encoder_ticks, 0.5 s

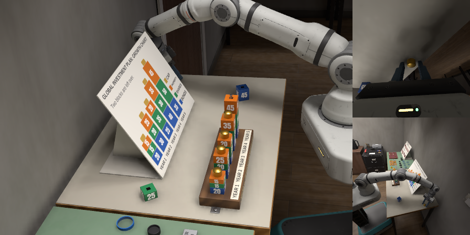R joints 36 67 50 -22 85 -42, 538 -455 18, -49 -10 -87, 21 -98 -1, 36. Torso joints 454. Base. Camera 594 1162 861, -2 -84 -54, -99 8 -8
2463,2810,2619,1799,3010,1569,36,454,0,0,2048

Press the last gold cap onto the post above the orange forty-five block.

2462,2811,2618,1799,3010,1568,0,454,0,0,2048
